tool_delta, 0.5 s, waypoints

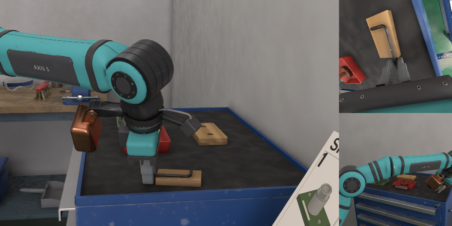R -35 298 776, 4 91 41, -8 41 -91, 13. Camera 1277, 0 23 97, 100 -1 0

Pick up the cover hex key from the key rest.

R500500500500500500487
